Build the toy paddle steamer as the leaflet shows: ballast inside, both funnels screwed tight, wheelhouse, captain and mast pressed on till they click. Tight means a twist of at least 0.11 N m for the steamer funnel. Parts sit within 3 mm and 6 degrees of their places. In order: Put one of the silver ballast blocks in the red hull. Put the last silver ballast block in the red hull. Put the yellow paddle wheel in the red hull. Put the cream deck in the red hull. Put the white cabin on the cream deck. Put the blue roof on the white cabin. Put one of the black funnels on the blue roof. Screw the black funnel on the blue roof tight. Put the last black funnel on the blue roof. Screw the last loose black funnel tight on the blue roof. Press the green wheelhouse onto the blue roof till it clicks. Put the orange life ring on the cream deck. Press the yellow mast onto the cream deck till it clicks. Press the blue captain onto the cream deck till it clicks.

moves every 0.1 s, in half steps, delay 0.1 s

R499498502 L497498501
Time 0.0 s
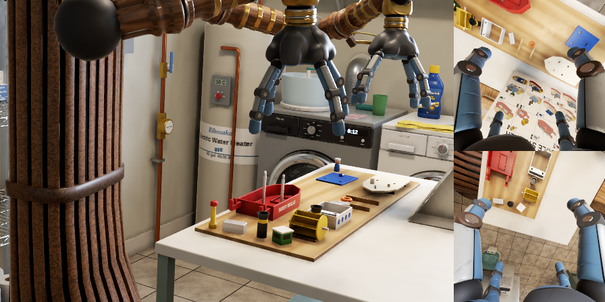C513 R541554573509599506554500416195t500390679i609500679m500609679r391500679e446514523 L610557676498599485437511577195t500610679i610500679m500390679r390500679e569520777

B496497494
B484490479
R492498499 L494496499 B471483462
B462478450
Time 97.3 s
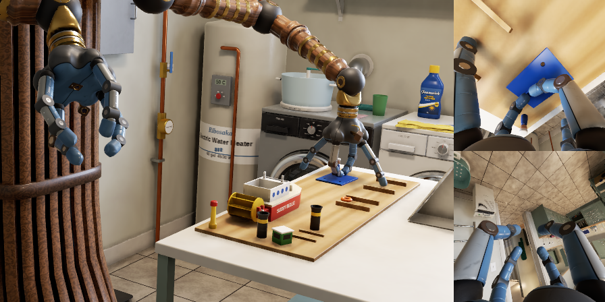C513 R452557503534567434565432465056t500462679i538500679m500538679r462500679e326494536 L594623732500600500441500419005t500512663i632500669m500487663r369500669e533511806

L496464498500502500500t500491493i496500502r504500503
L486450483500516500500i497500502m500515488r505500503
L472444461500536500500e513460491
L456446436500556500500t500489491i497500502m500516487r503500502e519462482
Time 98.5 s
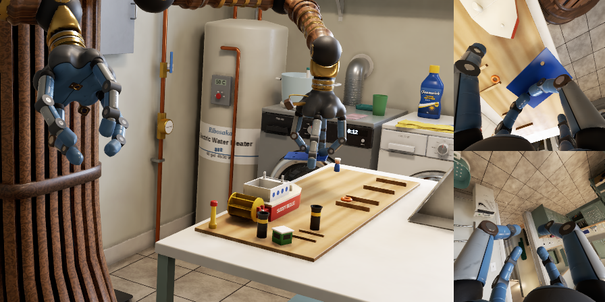C513 R452557503534567434565432465056t500462679i538500679m500538679r462500679e326494536 L569600694500600500403500524005t500512664i619500676m500488663r381500676e546494789

L439480411499580502500i498500501r502500501e536490424
L437484410499580502500e534496419
L439482411500578500500e532494414
L438486413500578500500e529500408
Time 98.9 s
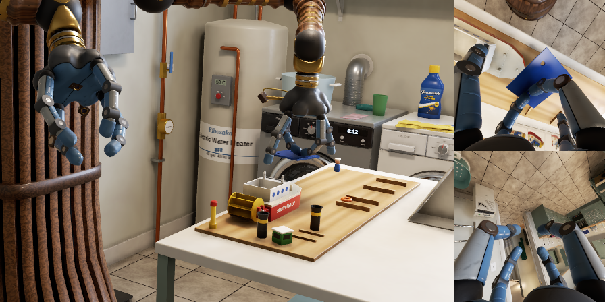C513 R452557503534567434565432465056t500462679i538500679m500538679r462500679e326494536 L554595671500600500442500581005t500512664i616500677m500488663r384500677e554491772

L438488413499580502500e525500406
L438492413499580502500e521500400
L440494414499578502500e517500400
L446500421498572499500e509506401
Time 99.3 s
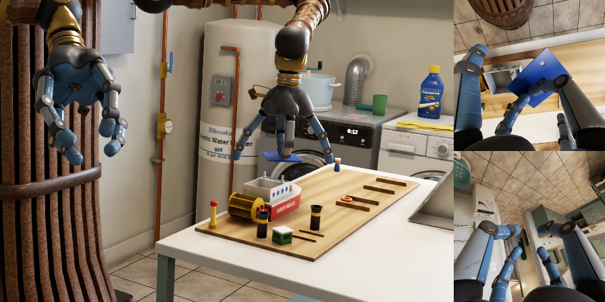C513 R452557502534567434565432465056t500462679i538500679m500538679r462500679e326494536 L542593653500600500492500600005t500512664i616500677m500488663r384500677e560491751

L451504429498566499500e506512415
L458510442497556501500e502516428
L468518455499542502500e500518441
L480526476500524500500e499520458
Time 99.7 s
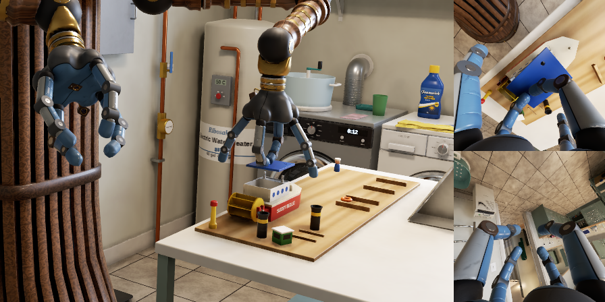C513 R452557502534567434565432465056t500462679i538500679m500538679r462500679e326494536 L530595635499600500546500589005t500512664i616500677m500488663r384500677e561492732

L491526491498512499500
L496516500
L499504502
hold
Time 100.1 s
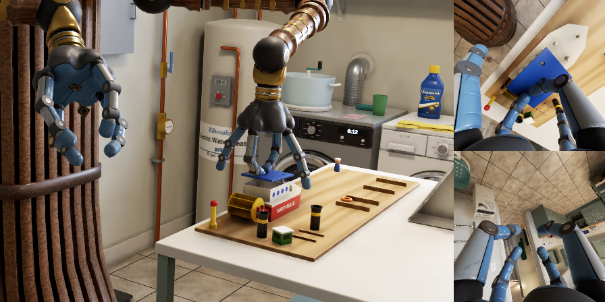C513 R452557502534567434565432465056t500462679i538500679m500538679r462500679e326494536 L528600633500600500554500584005t500512664i616500677m500488663r384500677e561496726

hold
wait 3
L500498504
hold
hold
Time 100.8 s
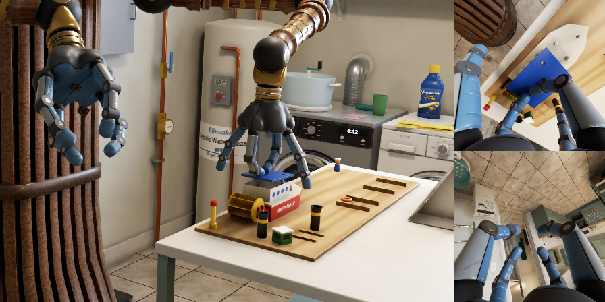C513 R452557502534567434565432465056t500462679i538500679m500538679r462500679e326494536 L529600633500600500553500585005t500512664i616500677m500488663r384500677e561496726

L498498504
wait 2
L499500502501500498500
L497502503502500495500
L497504503
L499506502
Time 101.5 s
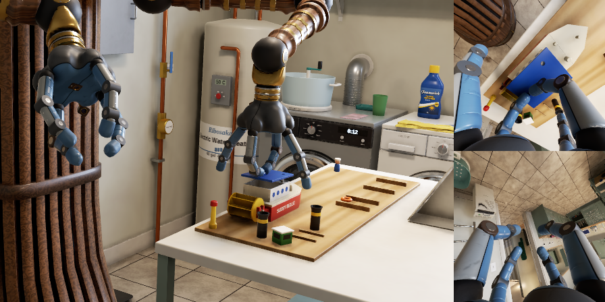C513 R452557502534567434565432465056t500462679i538500679m500538679r462500679e326494536 L528600633501600501553499585005t500512664i616500677m500488663r384500677e561495725

L499510502
L498510504
L500508504t500486488i499500500m500519484
L500508504
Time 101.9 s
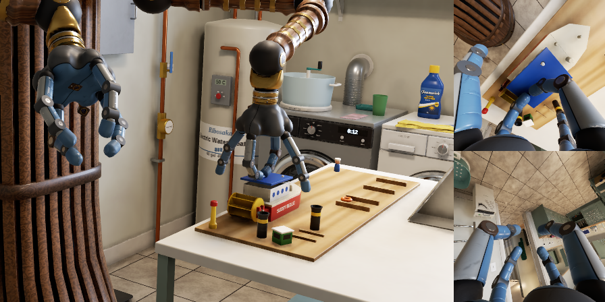C513 R452557502534567434565432465056t500462679i538500679m500538679r462500679e326494536 L528602633502600501553498585005t500512664i616500677m500488663r384500677e561497724

L499510502
L499508502
L499504502500500500500
hold
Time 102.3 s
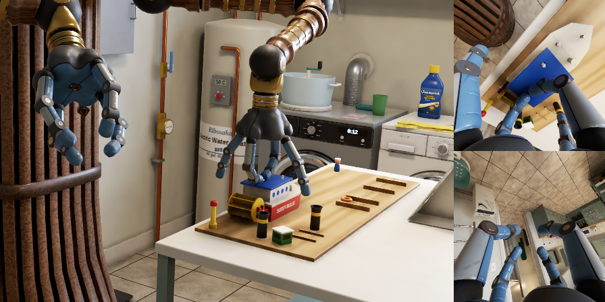C513 R452557502534567434565432465056t500462679i538500679m500538679r462500679e326494536 L528604633502600501553498585005t500512663i615500677m500488664r384500677e561498724

hold
L498490504
L498480504
L498476504e501484498
